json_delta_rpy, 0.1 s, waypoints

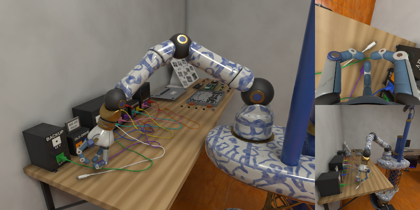R 552 390 51, 30 31 -90, 94 -27 22, 18, tips 0 -17 133, 14 8 133, -15 8 133. Base. Camera 42 841 494, 43 -83 -34, -89 -45 -4

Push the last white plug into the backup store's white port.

{"arm": {"position": {"x": 4.6, "y": 3.4, "z": -8.9}, "rotation": {"roll": 0.0, "pitch": 0.0, "yaw": -0.1}, "thumb": {"thumb_x": 0.0, "thumb_y": 0.0, "thumb_z": 0.1}, "index": {"index_x": -0.1, "index_y": -0.1, "index_z": 0.1}, "middle": {"middle_x": -0.3, "middle_y": 0.1, "middle_z": 0.2}}, "base": {"forward": 0.4, "left": 0.1, "turn_left": -0.1}}
